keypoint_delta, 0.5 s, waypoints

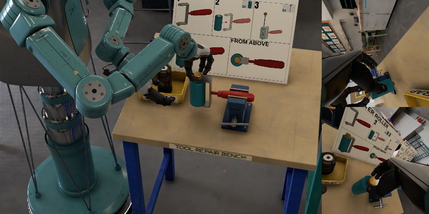R 63 1075 1270, 0 100 -1, 73 0 69, 33, tips 15 23 124, 24 71 126, 6 70 125. L -42 1126 1240, 73 65 21, -28 0 96, 66, tips 15 -6 124, 21 -87 126, 4 -88 126. Base. Camera 1245, -3 69 72, 100 5 0

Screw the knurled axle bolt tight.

R501500499553501492450500512t500502500i500498499m501498500 L500500500500499505502499496t500500500i500499500m500500500 B500500500
